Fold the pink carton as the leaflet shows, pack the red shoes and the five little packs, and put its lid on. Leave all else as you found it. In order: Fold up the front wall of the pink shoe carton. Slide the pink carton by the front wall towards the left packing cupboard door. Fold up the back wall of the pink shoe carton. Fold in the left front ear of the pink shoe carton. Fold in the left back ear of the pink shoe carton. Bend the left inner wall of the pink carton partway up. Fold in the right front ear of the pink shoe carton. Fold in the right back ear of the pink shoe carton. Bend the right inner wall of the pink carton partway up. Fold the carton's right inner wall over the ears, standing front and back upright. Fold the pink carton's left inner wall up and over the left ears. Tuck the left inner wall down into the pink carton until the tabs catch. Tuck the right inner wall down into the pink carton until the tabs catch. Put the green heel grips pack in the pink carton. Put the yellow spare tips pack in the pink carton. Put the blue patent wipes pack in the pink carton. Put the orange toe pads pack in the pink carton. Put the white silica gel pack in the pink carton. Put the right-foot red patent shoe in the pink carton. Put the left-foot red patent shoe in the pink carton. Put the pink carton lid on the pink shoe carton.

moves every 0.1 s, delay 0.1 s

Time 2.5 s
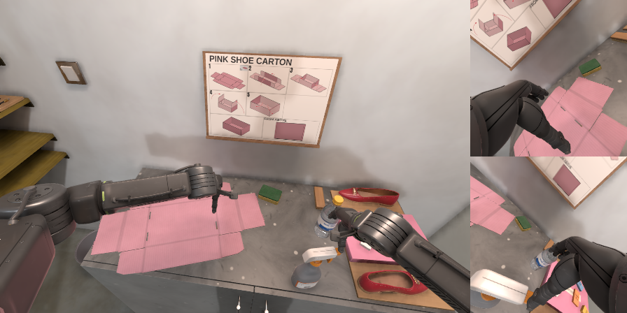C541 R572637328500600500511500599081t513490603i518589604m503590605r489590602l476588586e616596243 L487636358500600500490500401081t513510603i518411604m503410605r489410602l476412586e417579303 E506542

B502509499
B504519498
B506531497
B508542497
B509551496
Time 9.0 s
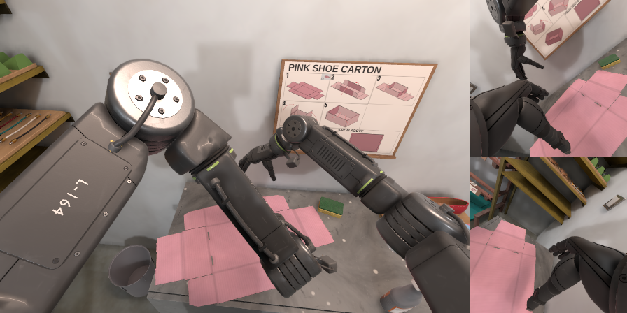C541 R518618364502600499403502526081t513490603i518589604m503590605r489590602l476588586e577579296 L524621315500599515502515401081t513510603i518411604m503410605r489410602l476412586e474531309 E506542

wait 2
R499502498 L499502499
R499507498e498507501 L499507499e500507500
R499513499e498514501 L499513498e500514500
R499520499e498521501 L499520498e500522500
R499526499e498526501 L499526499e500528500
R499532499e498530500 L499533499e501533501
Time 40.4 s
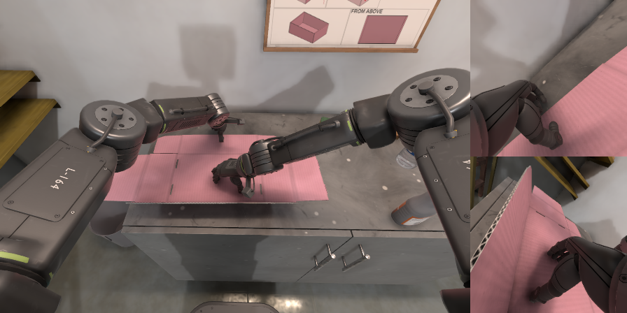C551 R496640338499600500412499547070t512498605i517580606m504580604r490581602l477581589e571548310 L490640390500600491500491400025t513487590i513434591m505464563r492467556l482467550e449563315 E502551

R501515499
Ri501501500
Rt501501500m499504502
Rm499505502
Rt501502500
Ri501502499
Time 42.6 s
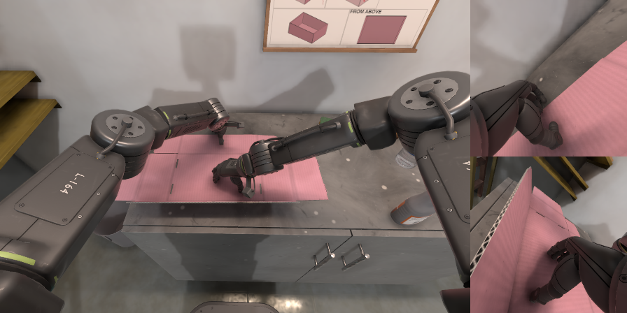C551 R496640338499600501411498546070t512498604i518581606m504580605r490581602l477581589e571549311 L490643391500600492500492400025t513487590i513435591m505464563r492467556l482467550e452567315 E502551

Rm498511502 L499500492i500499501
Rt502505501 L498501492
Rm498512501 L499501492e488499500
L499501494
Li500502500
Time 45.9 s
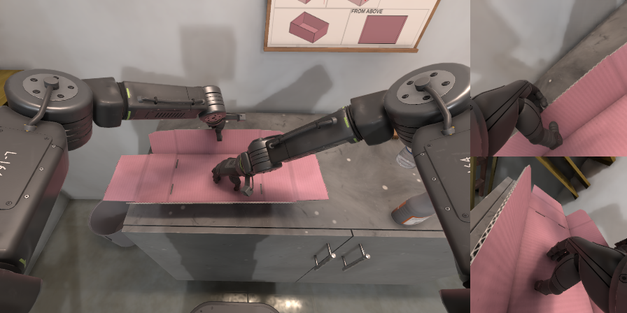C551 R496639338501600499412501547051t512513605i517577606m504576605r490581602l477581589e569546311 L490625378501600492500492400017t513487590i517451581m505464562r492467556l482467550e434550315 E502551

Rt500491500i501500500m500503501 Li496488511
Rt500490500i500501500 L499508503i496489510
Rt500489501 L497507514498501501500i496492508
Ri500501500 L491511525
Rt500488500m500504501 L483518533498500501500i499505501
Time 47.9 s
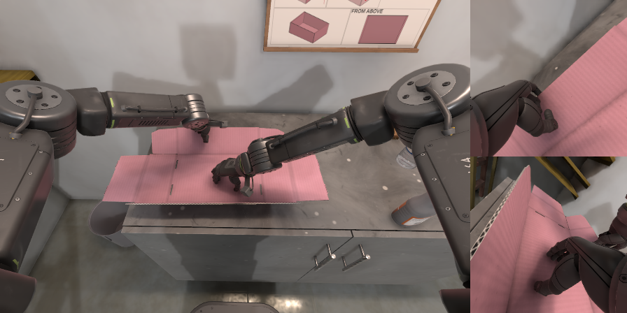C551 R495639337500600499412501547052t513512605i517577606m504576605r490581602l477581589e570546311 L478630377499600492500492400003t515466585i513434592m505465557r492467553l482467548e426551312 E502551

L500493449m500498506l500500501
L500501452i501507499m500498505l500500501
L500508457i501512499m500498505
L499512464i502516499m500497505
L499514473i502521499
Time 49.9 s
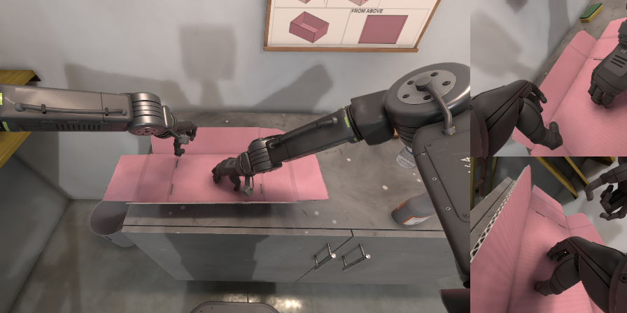C551 R496639338500600499412501547052t512512605i517577606m504576605r490581602l477581589e570546311 L467613352498600495460494408025t513487591i513435591m505463563r492467555l482467550e399538297 E502551

L476499479502526499500e470507469
L475499478502526499500e471509468
L475500476502525499500e472511466
L473501469502523499500e471513461
L469503458501518499500
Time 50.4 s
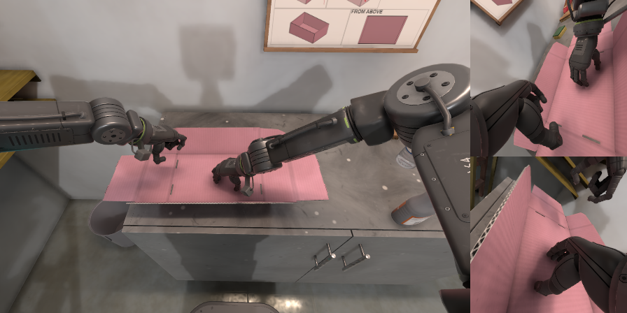C551 R496639338500600499412501547052t512512605i517577606m504576605r490581602l477581589e570546311 L457613344498600499432498427025t513487591i513435592m505463563r492467555l482467550e388541286 E502551

L465504448500514499500
L464507440500510500500e468522431
L464507437500508500500
L465508436500508501500
L465508436499508501500
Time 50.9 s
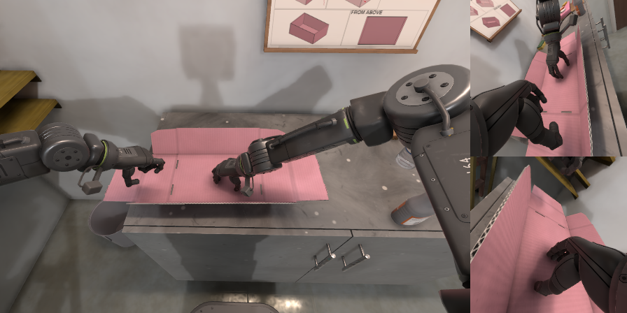C551 R496639338500600500412501547052t512512605i517577606m504576605r490581602l477581589e570546311 L444614325499600501419500441025t513487591i513435592m505463563r492467555l482467550e375548263 E502551

L466508437499508501500
L471507444
L477506456499505500500
L485504471
L492503485
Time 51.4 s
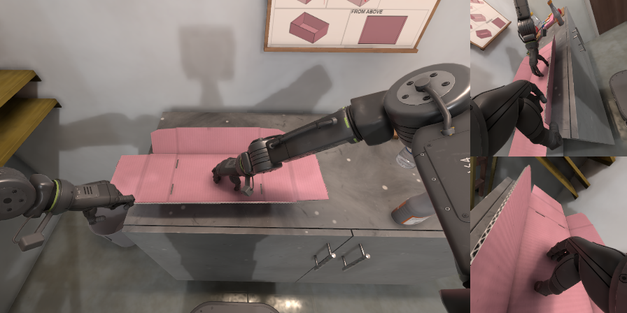C551 R496639338500600500412501547052t512512605i517577606m503577605r490581602l477581589e570546312 L431616303499600501414500449025t513487591i513435592m505463563r492467555l482467550e372554233 E502551

hold
L499501499499501501500
hold
hold
hold
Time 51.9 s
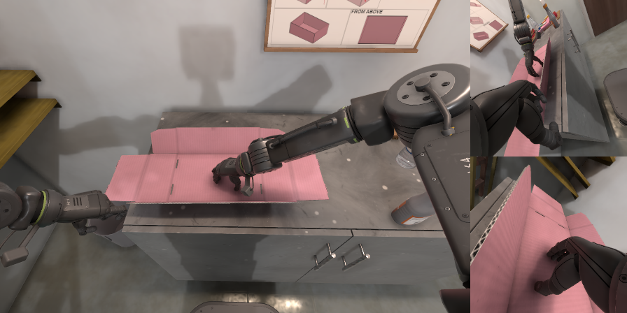C551 R496639338500600500412501547052t512512605i517577606m503577605r490581602l477581589e570546312 L429617299499600501413499451025t513487591i513435592m505463563r492467555l482467550e373555228 E502551

Lt500500501i500499502
Lt501504507i500494508m500500510r500501504l500501501
Lt502512512i502485512m499489528r499498523l501503511
Lt500519512i503481511m498463540r497476543l499492532
Lt499519506i504486505m498451532r498452542l495465539
Lt499512501m499463515r499451525l493447525
Lt499506498i502497499m500480501r500464505
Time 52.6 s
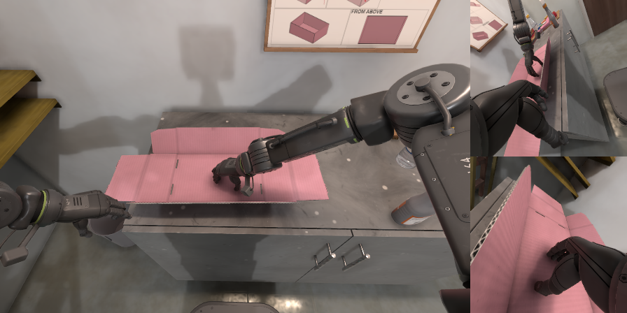C551 R496639338500600500412501547052t512512605i517577606m503577605r490581602l477581589e570546312 L429617299499600501413499451069t514505605i516414605m503434603r490448597l481461581e373555228 E502551

Lt499502499m500490499r500483499l499475495
Lr500491499l500489496
Lt500501500r500496499
hold
hold
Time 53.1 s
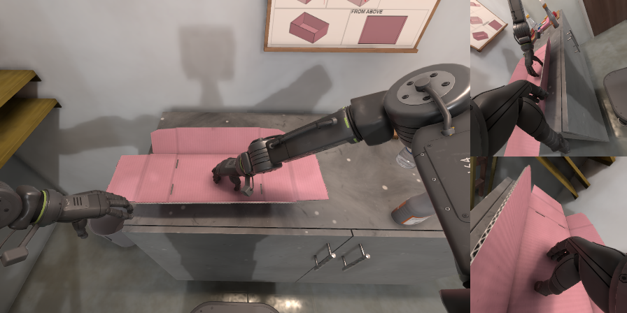C551 R496639338500600500412501547052t512512605i517577606m503577605r490581602l477581589e570546312 L429617299499600501413499451081t512510603i518413605m503411605r490410603l476413586e373555228 E502551

hold
L501506499
L500514496499499499500
L500527493
L500539492e498494511
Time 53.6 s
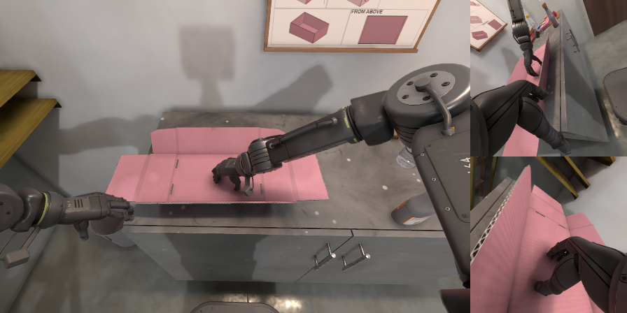C551 R496639338500600500412501547052t512512605i517577606m503577605r490581602l477581589e570546312 L429619298499600500413499450081t513511603i518412605m503410605r490410602l477414587e373555228 E502551

L500544497e497493523
L500542506e496493534
L501530522
L501518535
L501508545
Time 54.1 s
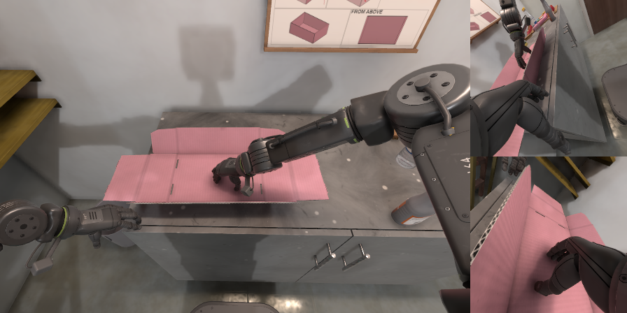C551 R496639338500600500412501547052t512512605i517577606m503577605r490581602l477581589e570546312 L429634300500600500413500450081t513511603i518412605m503410605r490410602l477414587e372552236 E502551

L501503550500500500500
L501501552
L503499553l499498499
L508498552
L515496550l500498499
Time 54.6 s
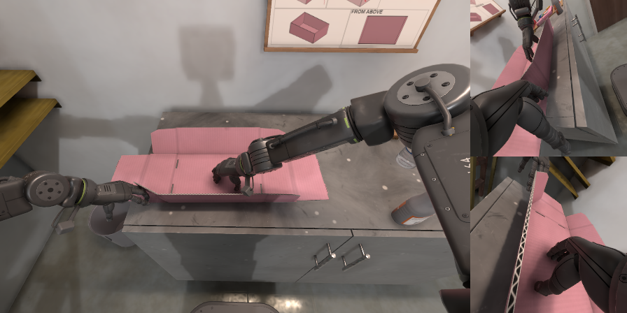C551 R496639338500600500412501547052t512512605i517577606m504577605r490581602l477581589e570546311 L429635318500600499413500450081t513511603i518412605m503410605r490410602l476413586e373553254 E502551

L525495542
L534493532
L540493519m500499500e513497533
L543494507e512495528
L542495497
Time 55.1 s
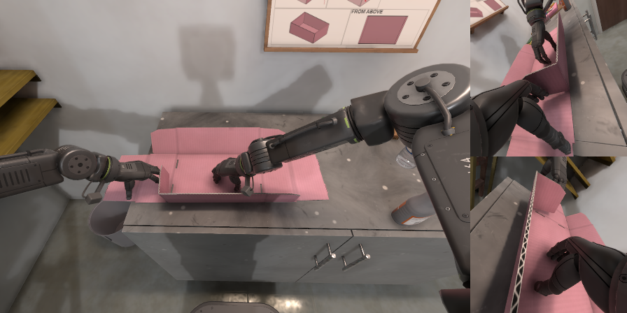C551 R496639338500600500412501547052t512512605i517577606m504577605r490581602l477581589e570546311 L439633331500600499413499450081t513511603i517413605m503411605r490410602l477412586e378554270 E502551

L539495493
L530490494
L519484499i501496498
L507471506i501495498
L498460514
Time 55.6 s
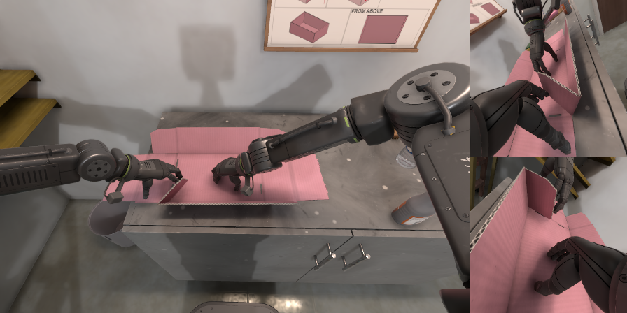C551 R496639338500600500412501547052t512512605i517577606m504577605r490581602l477581589e570546311 L451629330500600500413500450081t513511603i517413605m503410605r490410602l477412586e381552276 E502551

L489458522500497500500i501495498
L482462530500493500500i501495498
L474471542500488500500i500497499e502490503
L467479552500483500500i500499500e505491509
L464486561500482500500
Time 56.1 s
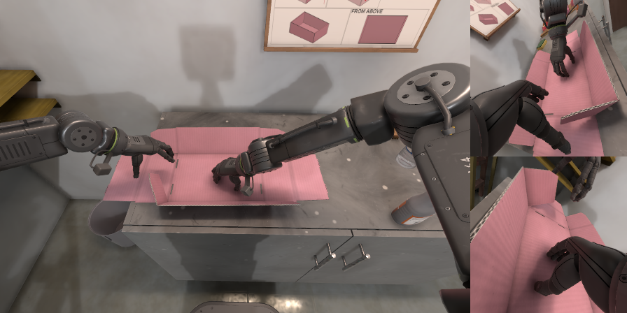C551 R496639338500600500412501547052t512512605i517577606m504577605r490581602l477581589e570546311 L445615340500600499418500443081t513511603i518410604m503410605r490410602l477412586e380548275 E502551

L463490565500483500500
L466495568500488500500
L471498570
L475501569
L478503566e536512542
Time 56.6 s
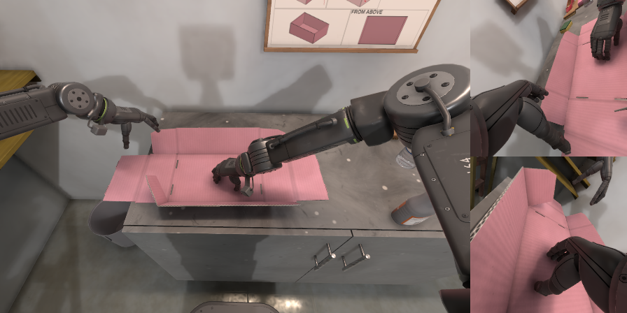C551 R496639338500600500412501547052t512512605i517577606m504577605r490581602l477581589e570546311 L432612365501600499429499430081t513511603i518411604m503410605r490410602l477412586e386548284 E502551

L483509554
L488516541
L493530525
L496543512
L499552504
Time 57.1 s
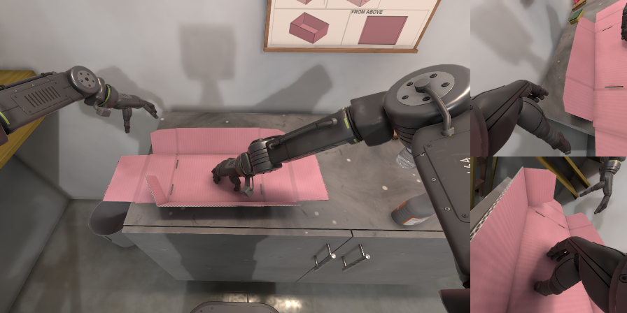C551 R496639338500600499412501547052t512512605i517577606m504577605r490581602l477581589e570546311 L426617382501600499429500429081t513511603i518411604m503410605r490410602l477412586e398554297 E502551

L500554497
L501544487
L502531475e484506484
L502517463e472493477
L502508455
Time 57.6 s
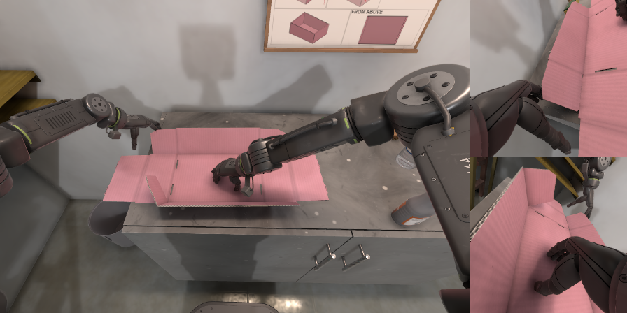C551 R496639338500600499412501547052t512512605i517577606m504577605r490581602l477581589e570546311 L426634378500600499429500429081t513511603i518410604m503410605r490410602l477412586e400563297 E502551

L503505449
L505506446i501503501
L510505448499504501500
L517500452499507500500i501503501
L528497462499511500500
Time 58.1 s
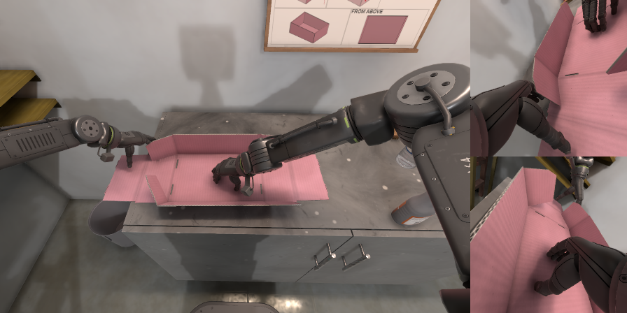C551 R496639338500600500412501547052t512512605i517577606m504577605r490581602l477581589e570546311 L428635360500600500429500430081t513511603i518411604m503410605r490410602l477412586e388557286 E502551

L537494474500513500500e498493498
L543494488500512500500e507494511
L545494499500510500500i500499500
L544495507
L541495511
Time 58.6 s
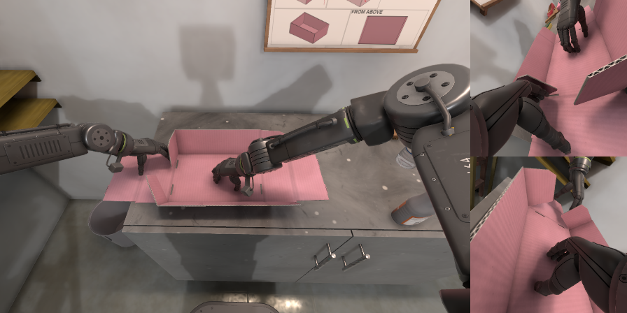C551 R496639338500600500412501547052t512512605i517577606m504577605r490581602l477581589e570546311 L441633353500600500419500441081t513511603i518413605m503410605r490410602l477412586e387555285 E502551

L535494512
L529490509
L517479501
L507467494e493480494
L499456487
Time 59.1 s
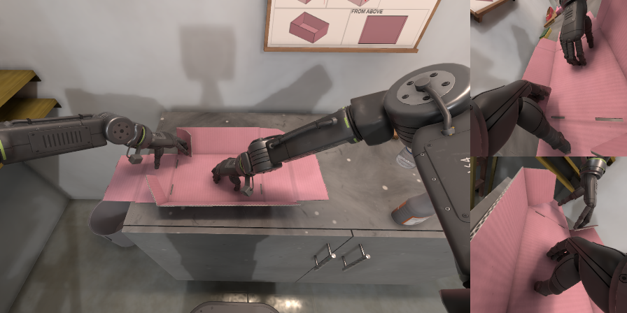C551 R496639338500600499412501547052t512512605i517577606m504577605r490581602l477581589e570546311 L452628355500600500418500442081t513511603i518411604m503411605r490410602l477412586e392553291 E502551

L496453485i500499500
L496459486
L497468490
L498481494
hold
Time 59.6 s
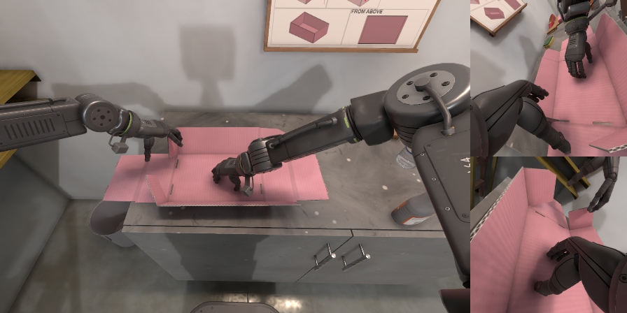C551 R496639338500600500412501547052t512512605i517577606m504577605r490581602l477581589e570546311 L451613350500600500418500442081t513511603i518412605m503410605r490410602l477412586e387546285 E502551

hold
hold
hold
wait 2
L501500502
L501501502
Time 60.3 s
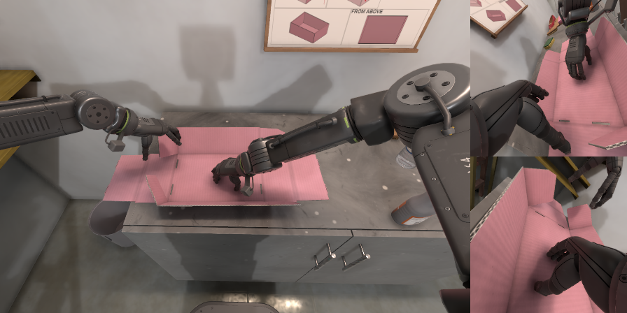C551 R496639338500600500412501547052t512512605i517577606m504577605r490581602l477581589e570546311 L451611350500600500418500442081t513511603i518412605m503410605r490410602l477412586e386545284 E502551

hold
hold
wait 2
Li499499500m500506500r500501501
Li498499499m500528495r500519501l500507504
Li496499499m501547478r501546489l503531505
